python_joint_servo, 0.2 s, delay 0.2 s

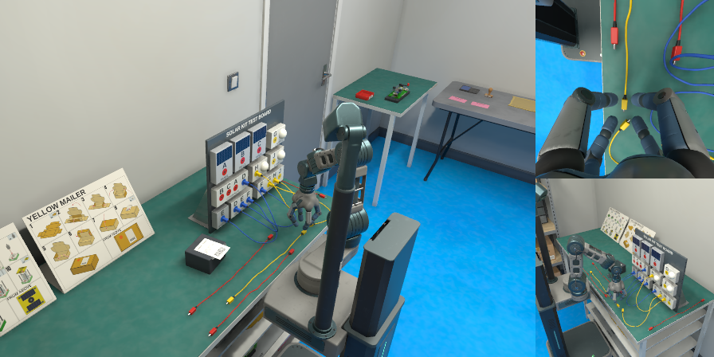R joints 93 -69 -2 137 -1 45 18, 283 -261 70, -1 2 -100, 76 -65 -2, 40, tips 0 -29 157, 28 0 158, 0 31 157, -31 0 157. Torso joints 585. Base. Camera -444 1044 1214, 49 -69 -53, -80 -60 4
arm.servo_j([1.618, -1.206, -0.036, 2.399, -0.021, 0.792, 0.307])
arm.gripper.move(0.040)
arm.move_thumb(0.000, -0.029, 0.157)
arm.move_index(0.028, 0.000, 0.158)
arm.move_middle(0.000, 0.031, 0.157)
arm.move_ring(-0.031, 0.000, 0.157)
torso.move(0.585)
base.move(0.000, 0.000, 0.000)

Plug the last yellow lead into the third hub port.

arm.servo_j([1.616, -1.205, -0.033, 2.415, -0.020, 0.763, 0.341])
